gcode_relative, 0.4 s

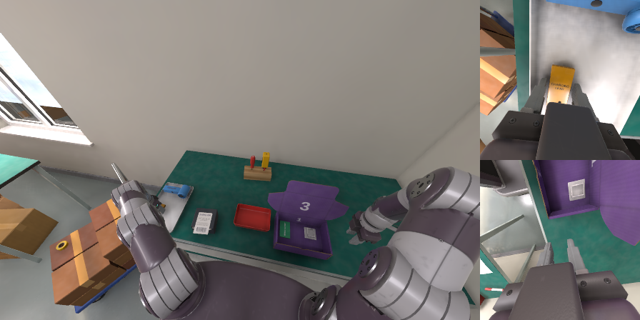R 355 -380 231, 1 -1 -100, 100 -1 1, 30. L 393 594 18, 16 -1 -99, -5 -100 0, 51. Base. Head 12 44. Camera 22 16 905, 70 14 -70, 20 -98 0

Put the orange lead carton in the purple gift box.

T2 G91 G1 X0.2 Y0.3 Z-0.1 A0.1 B0.2 C0.0 S45.5
